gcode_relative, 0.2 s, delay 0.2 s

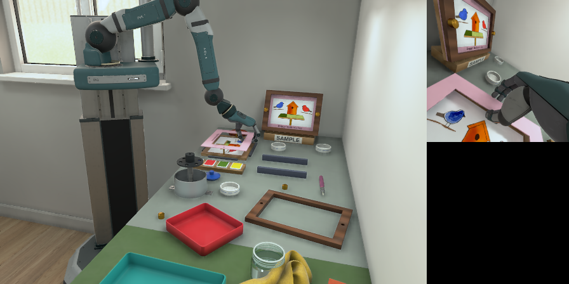R 179 551 45, -15 19 -97, 49 87 9, 29, tips 16 24 124, 25 68 126, 7 68 125. Base. Camera 1445 106 507, -92 21 -34, 23 97 0

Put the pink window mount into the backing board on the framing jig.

G91 G1 X0.0 Y0.0 Z0.0 A0.0 B0.0 C0.0 S14.6
